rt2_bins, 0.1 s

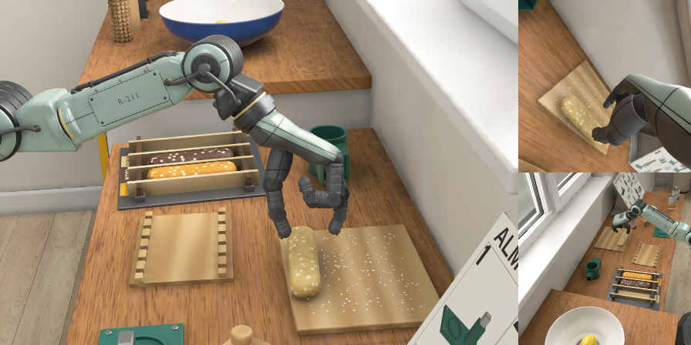R 673 -298 885, -8 -36 -93, 99 -17 -2, 32, tips 20 21 149, 20 91 150, 8 53 89, -14 48 79. Camera 384 -1215 1433, 21 88 -44, 97 -25 -4

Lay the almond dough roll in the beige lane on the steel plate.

0 128 128 124 128 128 128 183 128 128 128 128 128 128 128 128 128 128 128 128
